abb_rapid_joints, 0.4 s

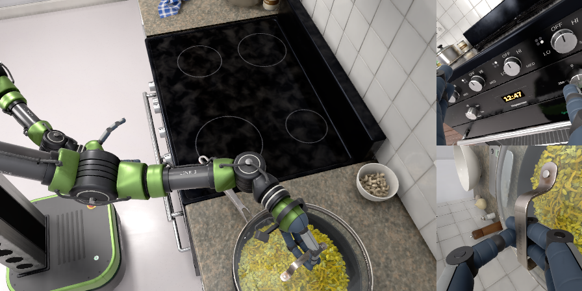R joints 12 50 46 -92 -55 -95, 808 -571 1110, 30 -76 -58, -22 53 -82, 0, tips 0 3 140, 12 4 145, -12 4 145. L joints -58 -20 100 -58 -38 132, 437 12 872, 97 22 -8, 13 -78 -61, 126, tips 0 75 145, 12 -73 147, -12 -74 146. Torso joints 650. Camera 549 -731 1901, 15 53 -84, 97 -26 1
T_ROB_R: MoveAbsJ [12.4,50.1,46.5,-91.5,-55.2,-94.7], vmax, fine, tool0;
T_ROB_R: g_MoveTo 0.0;
T_ROB_R: Set_thumb [0.0,2.7,139.6];
T_ROB_R: Set_index [11.5,4.5,145.1];
T_ROB_R: Set_middle [-11.5,4.5,145.1];
T_ROB_L: MoveAbsJ [-57.5,-20.0,100.3,-58.4,-37.7,131.8], vmax, fine, tool0;
T_ROB_L: g_MoveTo 126.1;
T_ROB_L: Set_thumb [0.0,75.0,145.5];
T_ROB_L: Set_index [11.5,-73.5,147.0];
T_ROB_L: Set_middle [-11.5,-73.6,146.5];
Set_torso [650.3];

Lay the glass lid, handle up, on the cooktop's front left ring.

T_ROB_R: MoveAbsJ [12.3,50.1,50.7,-88.5,-55.3,-99.9], vmax, fine, tool0;
T_ROB_R: Set_thumb [0.0,15.1,132.0];
T_ROB_R: Set_index [11.5,-11.4,137.3];
T_ROB_R: Set_middle [-11.5,-11.5,137.3];
T_ROB_L: MoveAbsJ [-57.6,-20.0,100.3,-58.5,-37.6,131.9], vmax, fine, tool0;
T_ROB_L: Set_thumb [0.0,74.8,145.5];
T_ROB_L: Set_index [11.5,-73.7,147.0];
T_ROB_L: Set_middle [-11.5,-73.8,146.7];
